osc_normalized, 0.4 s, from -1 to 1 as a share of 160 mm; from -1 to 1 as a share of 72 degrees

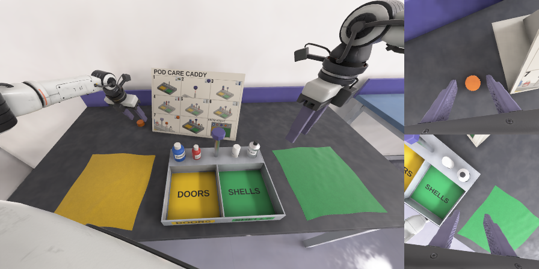R 519 -150 224, -1 0 -100, 77 -64 -1, 53. L 602 520 48, 34 4 -94, 10 -100 0, 64. Base. Head 18 46. Camera 146 25 531, 66 21 -72, 31 -95 0

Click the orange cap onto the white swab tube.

[0.000, 0.000, 0.000, 0.000, 0.000, 0.000, 0.18, 0.002, -0.007, -0.154, -0.006, -0.002, -0.001, -0.01, 0.000, 0.000, 0.000, 0.000, 0.000]
